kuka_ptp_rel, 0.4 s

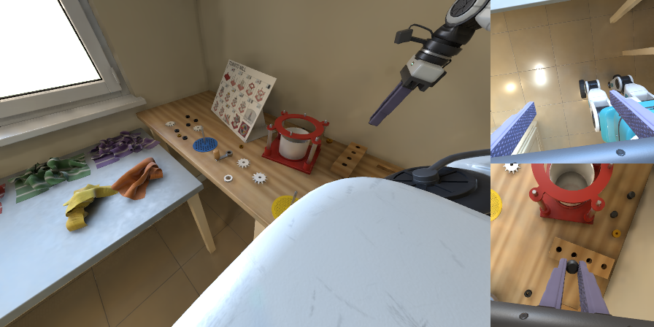R joints 53 132 -60 83 123 -87 -55, 163 -685 215, 20 4 -98, 22 -97 0, 20. L joints 3 125 39 123 -37 99 -131, 256 270 308, 0 0 -100, 0 -100 0, 128. Torso joints 391. Base. Head -46 43. Camera 127 -59 465, 51 -52 -68, -72 -70 0

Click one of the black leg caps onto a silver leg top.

R: PTP_REL {A1 0.37, A2 0.32, A3 -0.30, A4 0.08, A5 0.08, A6 -0.03, A7 -0.29}
R: GRIP(0.2)
L: PTP_REL {A1 0.57, A2 -0.25, A3 0.08, A4 0.34, A5 0.22, A6 0.22, A7 0.30}
SET_base({forward 101.8, left -0.1, turn_left -0.25})
